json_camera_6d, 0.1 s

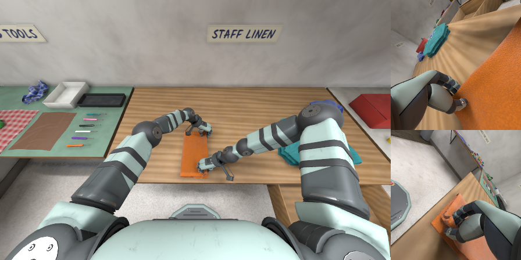R 49 211 689, 0 57 82, -100 -1 1, 18, tips 13 24 105, 18 54 105, 3 54 105, -11 55 102. L 59 32 814, 0 56 83, -100 -2 1, 19, tips 13 -22 105, 18 -54 105, 3 -54 105, -11 -54 102. Base. Head 0 55. Camera 1517, 0 -57 -82
{"right": {"position": [0.049, 0.211, 0.689], "rotation": [-0.017, 0.820, -0.573, -1.000, -0.014, 0.009], "gripper": 0.018, "thumb": [0.013, 0.024, 0.105], "index": [0.018, 0.054, 0.105], "middle": [0.003, 0.054, 0.105], "ring": [-0.011, 0.055, 0.102]}, "left": {"position": [0.059, 0.032, 0.814], "rotation": [-0.020, 0.825, -0.565, -1.000, -0.016, 0.012], "gripper": 0.019, "thumb": [0.013, -0.022, 0.105], "index": [0.018, -0.054, 0.105], "middle": [0.003, -0.054, 0.105], "ring": [-0.011, -0.054, 0.102]}, "base": [0.000, 0.000, 0.000], "head": [0.000, 0.960]}

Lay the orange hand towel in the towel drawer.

{"right": {"position": [0.052, 0.211, 0.688], "rotation": [-0.016, 0.819, -0.573, -1.000, -0.014, 0.009], "gripper": 0.020, "thumb": [0.012, 0.023, 0.105], "index": [0.018, 0.056, 0.105], "middle": [0.003, 0.056, 0.105], "ring": [-0.011, 0.057, 0.102]}, "left": {"position": [0.063, 0.032, 0.814], "rotation": [-0.020, 0.826, -0.564, -1.000, -0.015, 0.013], "gripper": 0.022, "thumb": [0.012, -0.021, 0.105], "index": [0.018, -0.058, 0.105], "middle": [0.003, -0.058, 0.105], "ring": [-0.011, -0.058, 0.102]}, "base": [0.000, 0.000, 0.000], "head": [0.000, 0.957]}
